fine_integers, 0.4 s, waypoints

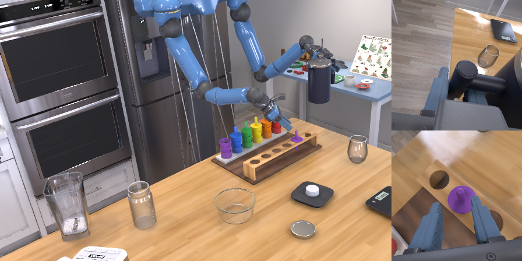R 661 60 152, 35 57 -74, 85 -53 0, 40. L 598 410 320, 88 4 -47, 7 -100 5, 24. Base. Camera 2048 -1092 1049, -81 39 -44, 48 87 -11
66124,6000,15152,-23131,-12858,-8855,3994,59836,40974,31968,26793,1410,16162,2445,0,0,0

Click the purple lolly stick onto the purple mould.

68551,9337,14707,-23177,-12796,-8930,3994,59647,40819,32215,26615,1569,16101,0,-5,17,2
